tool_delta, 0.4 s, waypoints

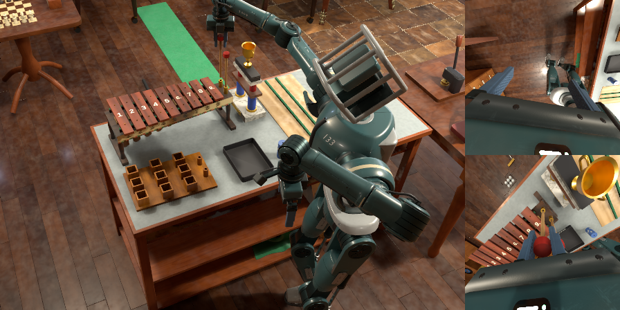R -23 1188 1821, 0 100 0, 100 0 -5, 26. L 168 1069 866, 0 100 0, -8 0 100, 110. Base. Camera 1577, 2 71 70, 100 -2 0

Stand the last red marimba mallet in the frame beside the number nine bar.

R500500516500500500474 L500500499 B499500500
